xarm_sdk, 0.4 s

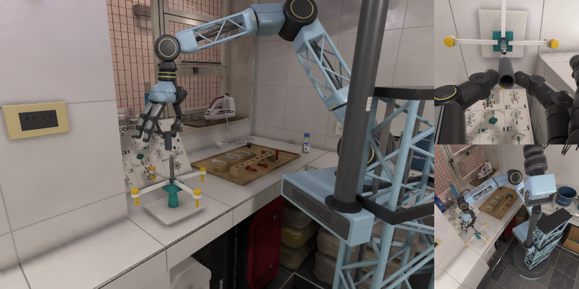R 371 588 303, -2 4 -100, -37 93 5, 19, tips 0 -23 175, 30 96 176, 0 19 177, -30 95 176. Base. Camera -502 727 503, 90 -34 -27, -35 -94 1
arm.set_servo_cartesian([371.1, 587.7, 303.3, 177.1, -0.3, -158.3])
arm.set_gripper_position(105)
arm.move_thumb(0.0, -22.7, 175.2)
arm.move_index(30.3, 96.1, 176.2)
arm.move_middle(0.0, 19.5, 177.4)
arm.move_ring(-30.3, 95.1, 176.1)
base.move(0.0, 0.0, 0.0)

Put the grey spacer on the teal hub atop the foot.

arm.set_servo_cartesian([357.4, 580.0, 280.6, 177.1, -0.3, -158.3])
arm.set_gripper_position(22)
arm.move_thumb(0.0, -9.1, 170.1)
arm.move_index(30.3, 95.1, 176.1)
arm.move_middle(0.0, -0.5, 170.4)
arm.move_ring(-30.3, 95.2, 176.0)
